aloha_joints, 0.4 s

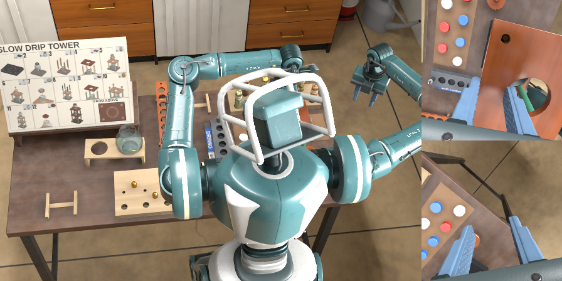R joints 107 73 -111 97 -85 85 -121, 438 -418 220, -1 0 -100, -58 -81 0, 44. L joints 104 -5 -88 85 -76 92 0, 367 -117 312, -1 0 -100, -100 -1 1, 30. Torso joints 413. Base. Camera -739 278 1708, 58 -9 -81, -12 -99 3
[1.816, -0.081, -1.535, 1.477, -1.323, 1.604, 0.004, 0.27, 1.873, 1.266, -1.944, 1.699, -1.490, 1.481, -2.111, 0.40, 0.413, 0.000, 0.000, 0.000]

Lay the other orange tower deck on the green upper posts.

[1.791, -0.080, -1.558, 1.491, -1.345, 1.579, 0.010, 0.00, 1.873, 1.266, -1.944, 1.700, -1.491, 1.481, -2.110, 0.40, 0.413, 0.000, 0.000, 0.000]
